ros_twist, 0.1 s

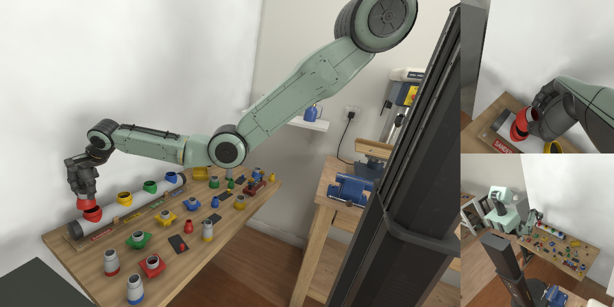R 780 207 162, 0 0 -100, 100 -10 0, 33, tips 20 31 148, 31 83 150, 9 83 150, -14 52 68. Base. Camera 120 588 610, 35 -85 -38, -90 -41 10

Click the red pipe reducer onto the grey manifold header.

twist: {linear: {x: -0.056, y: -0.014, z: -0.001}, angular: {x: -0.50, y: -0.17, z: 0.00}}
gripper: {position: 0.018}
thumb: {thumb_x: 0.000, thumb_y: 0.000, thumb_z: 0.000}
index: {index_x: 0.000, index_y: 0.000, index_z: 0.000}
middle: {middle_x: 0.000, middle_y: 0.000, middle_z: 0.000}
ring: {ring_x: 0.000, ring_y: 0.000, ring_z: 0.000}
cmd_vel: {linear: {x: 0.000, y: 0.000}, angular: {z: 0.00}}
